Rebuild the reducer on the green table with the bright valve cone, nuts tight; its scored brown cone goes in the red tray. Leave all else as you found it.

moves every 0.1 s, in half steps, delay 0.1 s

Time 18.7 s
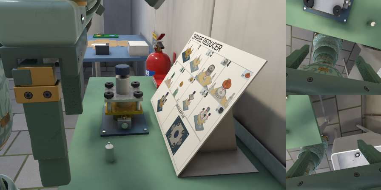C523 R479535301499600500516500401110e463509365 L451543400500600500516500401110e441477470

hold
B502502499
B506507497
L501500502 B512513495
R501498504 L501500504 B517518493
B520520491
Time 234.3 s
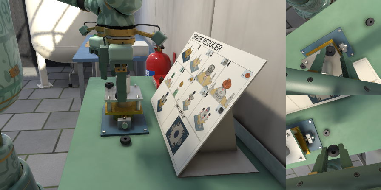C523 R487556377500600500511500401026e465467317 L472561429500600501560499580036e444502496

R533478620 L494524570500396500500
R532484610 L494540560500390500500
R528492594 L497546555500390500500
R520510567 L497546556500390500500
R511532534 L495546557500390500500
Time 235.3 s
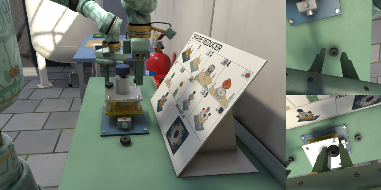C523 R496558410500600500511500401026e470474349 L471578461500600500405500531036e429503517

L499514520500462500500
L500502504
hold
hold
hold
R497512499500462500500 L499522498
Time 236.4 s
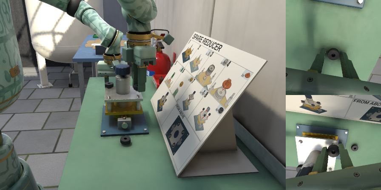C523 R496564409500600500548500413026e470477349 L471591466500600500400500497036e426509516

R500508500
R499508498
R499510498
R499508498
R500506500
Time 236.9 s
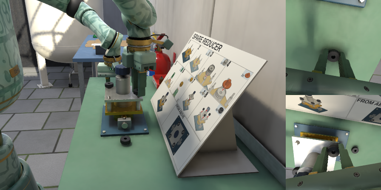C523 R496566409500600500550500414026e470479350 L471592466500600500400500496026e426509516

hold
hold
R499504498500548500500 L500472500500480500500
R499504498500598500500 L500442500500458500500
R499504498500622500500 L500418500500430500500
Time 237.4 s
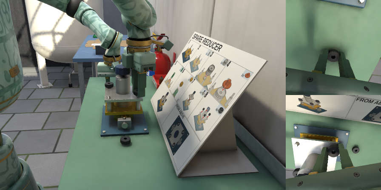C523 R496567409500600500548500412026e470479350 L470592466500600500400500495026e426508516

R499504498500622500500 L500414500500408500500
R500504500500622500500 L501432502498398501500
R500504500500624500500 L501458502498396501500
R500504500500624500500 L501472502500394500500
R500504500500624500500 L500472500500394500500
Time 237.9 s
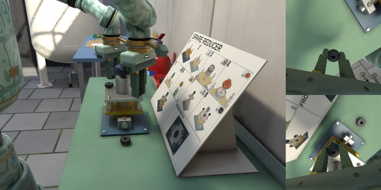C523 R496567409500600500438500421026e470481349 L471572466500600500435500424026e426499520

R500504500500624500500 L500472500498396501500
R500504500500624500500 L501472502498396501500
R500504500500622500500 L501472502500396500500
R500504500500622500500 L500472500500394500500
R500504500500624500500 L500472500498394501500
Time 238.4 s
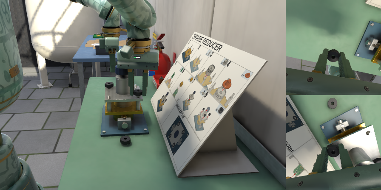C523 R496567409500600500402500519026e470483348 L470565467500600500524500403026e427493521

R502504499499624498500 L501472502498396501500
R502504499499624498500 L501472502500396500500
R502504499500624500500 L500474500500402500500
R502504499500624500500 L500484500500438500500
R502506499499624498500 L500494500500476500500
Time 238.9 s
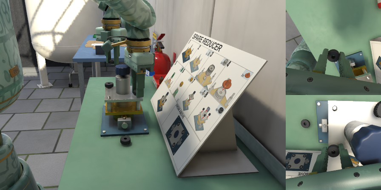C523 R495567409500600500471500596026e470486346 L470558467500600500592500461026e427486522

R502506499499624498500
R501506497500624500500
R501506497500624500500 L502500499500500500500
R501506497498624501500
R501506497498622501500 L500498500
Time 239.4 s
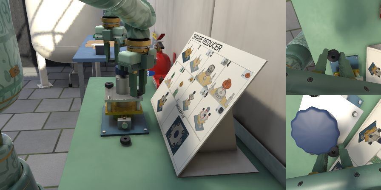C523 R496567410500600500572500569026e469490345 L470558467500600500596500471026e427485522

R500506496500622500500
R500506496500624500500
R499506496498616501510
R499506496498576501500
R499506496498532501500
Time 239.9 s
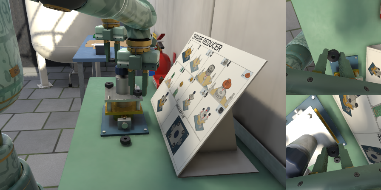C523 R496567410500600500595500470028e469495344 L471557467500600500596500471026e427485522

hold
R498498501500492500500
R498498501502450499500
R500498500502406499500
R500498500500384500500
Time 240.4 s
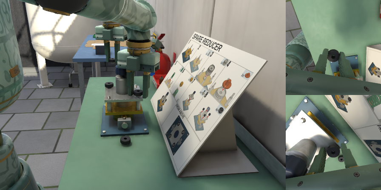C523 R496568409500600500595500470036e469495344 L471557467500600500596500471026e427485522

R500498500500380500500
R500498500500378500500
R500498500500378500500
R500498500500378500500
R500498500500380500500
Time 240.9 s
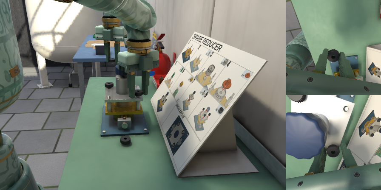C523 R496568409500600500572500569036e469490345 L471557467500600500596500471026e427485522

R500498500500378500500
R497498499500378500500
R500498500500378500500
R498498501500378500500
R500498500500378500500
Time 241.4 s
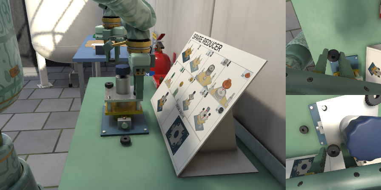C523 R496568409500600500472500596036e470486347 L471557467500600500596500471026e427485522

R499498498500378500500
R500498500500380500500
R498498501500380500500
R498498501500378500500
R500498500498378501500
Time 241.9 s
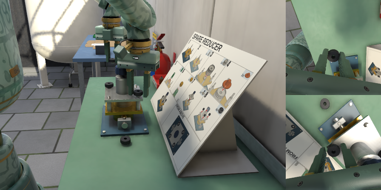C523 R496567409500600500402500520036e470483348 L471557467500600500596500471026e427485522

R500500500498378501500
R500498500501378502500
R497498499501378502500
R499498498500378500500
R498498501500378500500
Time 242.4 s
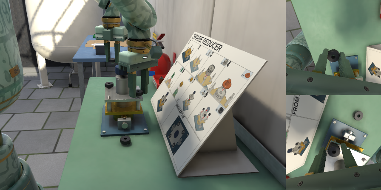C523 R496567409500600500438500422036e470481349 L471557467500600500596500471026e427485522

R500498500500378500500
R500498500500378500500
R500498500500386500500
R498500501500428500500
R499500498500472500500
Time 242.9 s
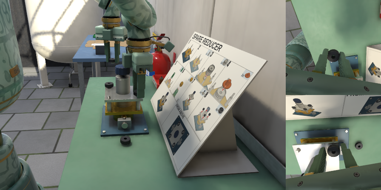C523 R496567409500600500539500408036e470479350 L471557467500600500596500471026e427485522

hold
hold
hold
hold
R498498501500500500464
hold
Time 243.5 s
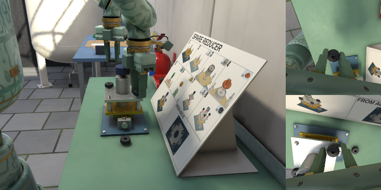C523 R496567409500600500550500414036e470479350 L471557467500600500596500471026e427485522

hold
hold
R500500500500526500500
R500500500500572500500
R500500500500608500500
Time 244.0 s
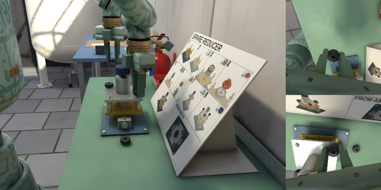C523 R496567409500600500539500408025e470479350 L471557467500600500596500471026e427485522

R500500500500620500500
R498500501500622500500
R498500501500622500500
R498500501500622500500
R498500501500622500500
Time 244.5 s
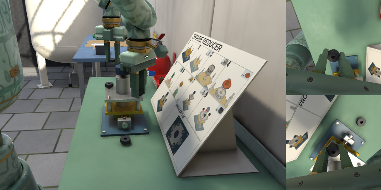C523 R496567409500600500438500422025e470480349 L471557467500600500596500471026e427485522

R498500501500622500500
R501500502500622500500
R501500502500622500500
R501500502500622500500
R501500502500622500500
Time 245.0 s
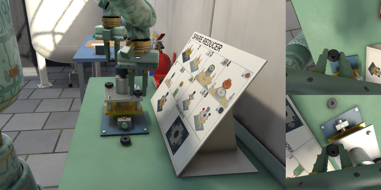C523 R496567409500600500402500520025e470482348 L470557467500600500596500471026e427485522

R501500502499622498500
R501500502499622498500 L500500500
R503500501500622500500
R503500501500622500500
R502500499499622498500
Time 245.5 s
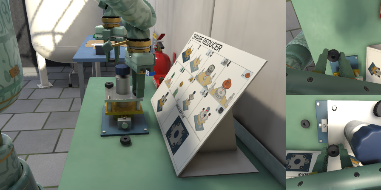C523 R496567409500600500472500596025e470485347 L470557467500600500596500471026e427485522

R502500499499622498500
R502500499497622499500
R502500499498622501500
R502502499500622500500
R501502497500622500500
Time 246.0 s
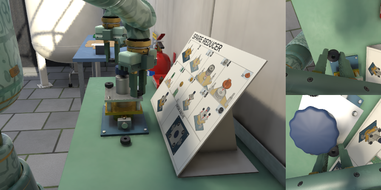C523 R496567410500600500565500576025e470489346 L470557467500600500596500471026e427485522

R501502497498622501500
R501502497498622501500
R499502498500622500500
R499502498500596500510
R499502496498550501500
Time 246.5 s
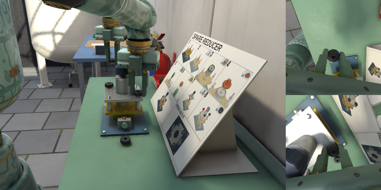C523 R496567410500600500598500478025e469493345 L471558467500600500596500471026e427485522

hold
hold
R498498501500472500500
R498498501502426499500
R500498500502392499500
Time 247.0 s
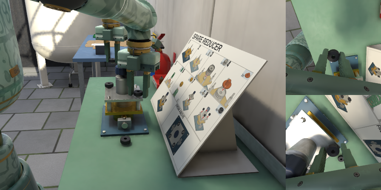C523 R496568409500600500595500469035e469494345 L471558467500600500596500471026e427485522

R500500500500380500500
R500498500500378500500
R498498501500378500500
R500498500500378500500
R500498500500378500500
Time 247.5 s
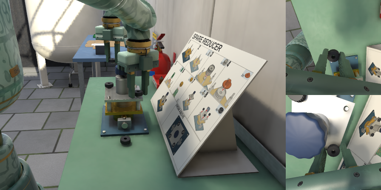C523 R496568409500600500572500569035e469490345 L471558467500600500596500471026e427485522

R500498500500378500500
R500498500500378500500
R500498500500378500500
R498500501500380500500
R498500501500380500500
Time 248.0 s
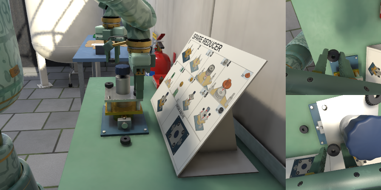C523 R496567409500600500482500598035e470486347 L471558467500600500596500471026e427485522

R500500500500378500500
R500498500501378502500
R499498498500378500500
R500498500500378500500
R497498499500378500500
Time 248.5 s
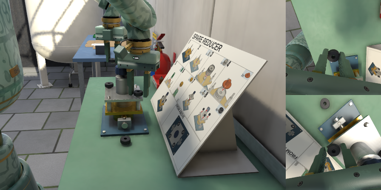C523 R496567409500600500402500519035e470483348 L471558467500600500596500471026e427485522

R498498501500378500500
R500500500500378500500
R500500500500378500500
R500498500500378500500
R498498501498378501500
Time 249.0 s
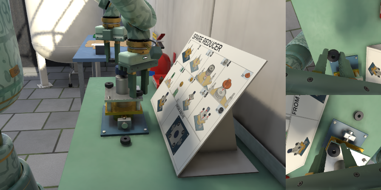C523 R496567409500600501438501422035e470481349 L471558467500600500596500471026e427485522

R497500499498380501500
R500498500500380500500
R500498500501378502500
R499498498500404500500
R499500498500450500500
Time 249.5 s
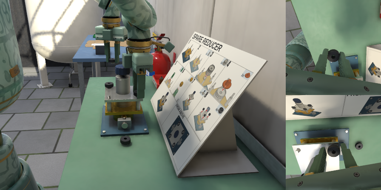C523 R496567409500600500530500405035e470479350 L471558467500600500596500471026e427485522

hold
R498500501
hold
hold
R500498500500500500465
hold
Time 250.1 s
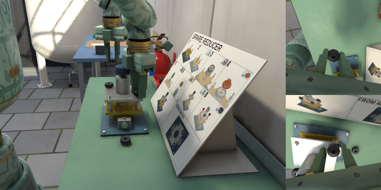C523 R496568409500600500550500414035e470479350 L471558467500600500596500471026e427485522

hold
hold
R500498500500508500500
R500500500500548500500
R500500500500594500500
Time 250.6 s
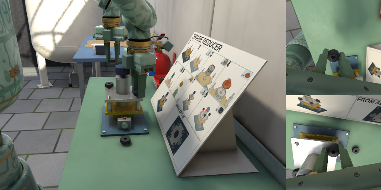C523 R496567409500600500546500411026e470479350 L471558467500600500596500471026e427485522

R500500500500618500500
R498500501500622500500
R498500501500620500500
R498500501500622500500
R498500501500622500500
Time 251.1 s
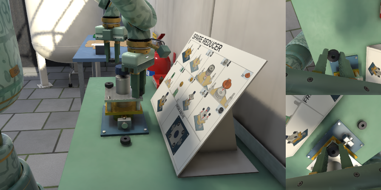C523 R496568409500600500456500410026e470480349 L471558467500600500596500471026e427485522

R498500501500622500500
R499500503500622500500
R501500502500622500500
R501500502500622500500
R501500502500622500500
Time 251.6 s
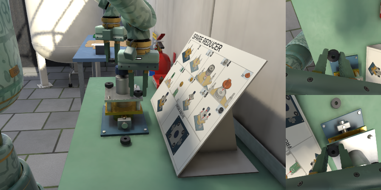C523 R496568409500600500400500509026e470482348 L470557467500600500596500471026e427485522

R501500502500622500500
R501500502500622500500
R503500501500622500500
R503500501500622500500
R503500501499622498500
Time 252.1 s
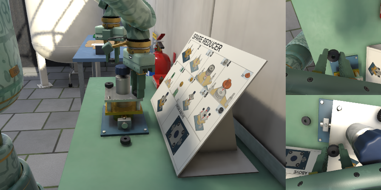C523 R496568409500600500462500593026e470485347 L470557467500600500596500471026e427485522

R502500499499622498500
R502500499500622500500
R502500499500622500500
R502500499498622501500
R501500497498622501500
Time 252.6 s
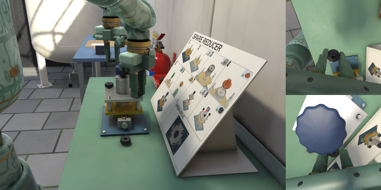C523 R496568410500600500565500576026e470488346 L471558467500600500596500471026e427485522

R501502497498622501500
R501502497498622501500
R501502497500622500500
R499502496500614500510
R499502496500572500500
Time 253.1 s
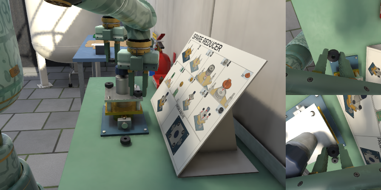C523 R496568410500600500598500478026e469492345 L471558467500600500596500471026e427485522

R499502496498528501500
hold
R499498503500492500500
R499498503500452500500
R498498501500406500500
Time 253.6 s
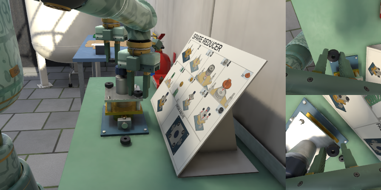C523 R496568409500600500591500459036e469494345 L471558467500600500596500471026e427485522

R499498498500382500500
R500498500500378500500
R500498500501380502500
R500500500501380502500
R499498498500378500500
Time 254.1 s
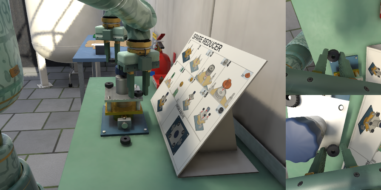C523 R496568409500600500586500552036e469490346 L471558467500600500596500471026e427485522

R498498501502378499500
R498498501500378500500
R500500500500378500500
R500500500500378500500
R500498500501378502500
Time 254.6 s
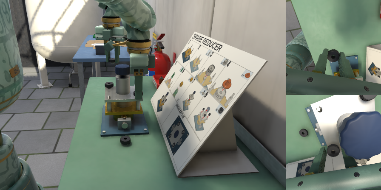C523 R496568409500600500493500600036e470486347 L471558467500600500596500471026e427485522

R500498500500378500500
R500498500500378500500
R497498499500378500500
R500498500500380500500
R497500499500380500500
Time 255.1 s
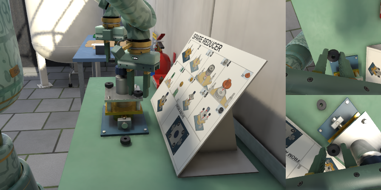C523 R496568409500600500404500530036e470483348 L471558467500600500596500471026e427485522

R500500500501378502500
R500498500501378502500
R500498500500378500500
R498498501500378500500
R498500501500378500500
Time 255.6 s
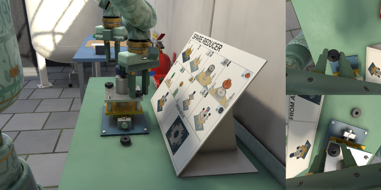C523 R496568409500600500430500429036e470481349 L471558467500600500596500471026e427485522

R500500500500378500500
R499498498500378500500
R499498498500378500500
R500498500500386500500
R498500501500428500500
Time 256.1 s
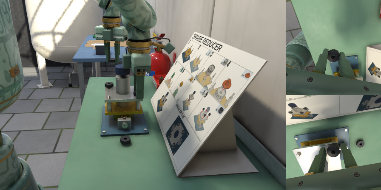C523 R496568409500600500530500405036e470479350 L471558467500600500596500471026e427485522

R498500501500472500500
hold
hold
R499498498500500500464
hold
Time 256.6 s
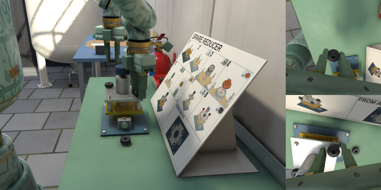C523 R496568409500600500550500414036e470479350 L471558467500600500596500471026e427485522

hold
hold
R500498500500508500500
R500498500500550500500
R500498500500594500500
R500498500500616500500
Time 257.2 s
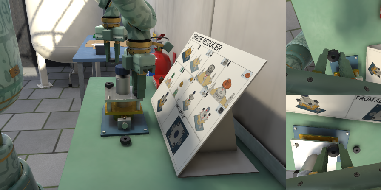C523 R496568409500600500538500408026e470479350 L471558467500600500596500471026e427485522

R500498500500620500500
R498498501500622500500
R498498501500622500500
R498498501500622500500
R498498501500622500500
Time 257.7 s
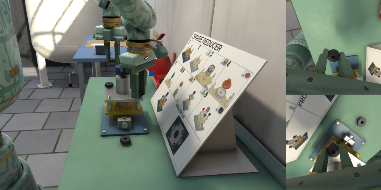C523 R496568409500600500446500416026e470481349 L471558467500600500596500471026e427485522

R501498502500622500500
R501498502500622500500
R501500502500622500500
R501500502500622500500
R501500502500622500500
